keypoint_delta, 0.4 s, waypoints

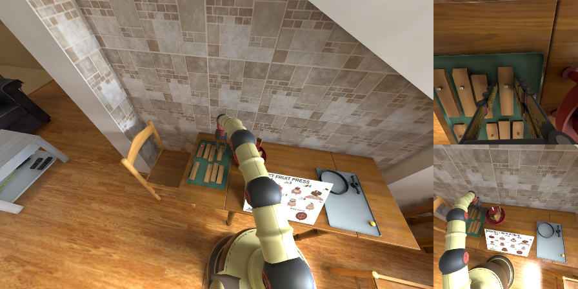R 35 978 711, -2 99 -15, 98 0 -18, 42. Base. Camera 1748, 0 79 61, 100 0 0

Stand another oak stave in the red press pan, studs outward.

R501502499512499498485500502 B501501500
